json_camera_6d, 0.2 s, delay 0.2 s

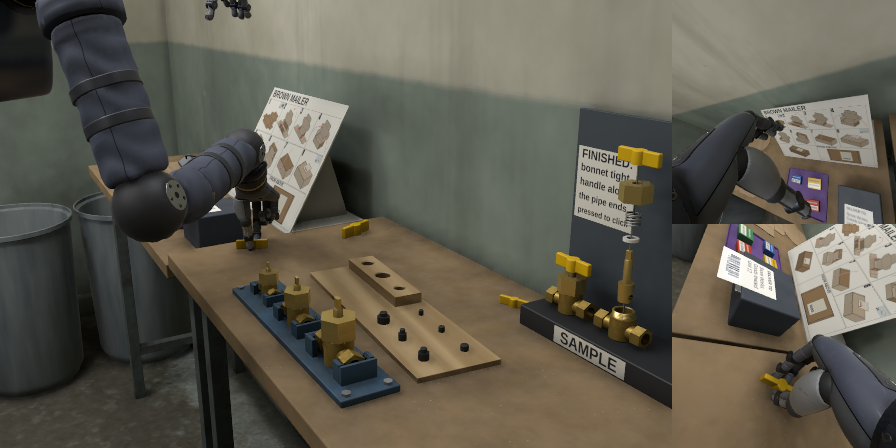R -161 31 1362, 3 95 30, 4 -30 95, 11, tips 14 31 125, 24 55 126, 6 59 126, -10 40 66, -22 39 60. L -215 -420 1432, 2 95 30, -48 27 -83, 96, tips 15 12 123, 21 -106 124, 4 -106 125, -13 -107 122, -28 -104 102. Base. Camera 448, -3 -95 -30
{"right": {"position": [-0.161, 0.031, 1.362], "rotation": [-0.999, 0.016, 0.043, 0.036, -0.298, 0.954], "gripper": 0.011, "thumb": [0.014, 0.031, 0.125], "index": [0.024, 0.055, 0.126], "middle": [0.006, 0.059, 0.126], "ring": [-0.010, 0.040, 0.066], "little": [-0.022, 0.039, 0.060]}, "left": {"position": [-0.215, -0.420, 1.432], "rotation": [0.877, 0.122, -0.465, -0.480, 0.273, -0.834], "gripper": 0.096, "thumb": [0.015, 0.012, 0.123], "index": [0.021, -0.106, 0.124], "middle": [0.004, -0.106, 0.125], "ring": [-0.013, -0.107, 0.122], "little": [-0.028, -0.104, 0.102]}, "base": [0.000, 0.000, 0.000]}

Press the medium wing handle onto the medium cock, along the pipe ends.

{"right": {"position": [-0.161, 0.025, 1.361], "rotation": [-0.999, 0.016, 0.043, 0.036, -0.298, 0.954], "gripper": 0.000, "thumb": [0.016, 0.050, 0.119], "index": [0.022, 0.047, 0.123], "middle": [0.006, 0.053, 0.122], "ring": [-0.010, 0.040, 0.061], "little": [-0.020, 0.040, 0.055]}, "left": {"position": [-0.215, -0.420, 1.432], "rotation": [0.877, 0.122, -0.465, -0.480, 0.273, -0.834], "gripper": 0.096, "thumb": [0.015, 0.012, 0.123], "index": [0.021, -0.106, 0.124], "middle": [0.004, -0.106, 0.125], "ring": [-0.013, -0.107, 0.122], "little": [-0.028, -0.104, 0.102]}, "base": [0.000, 0.000, 0.000]}
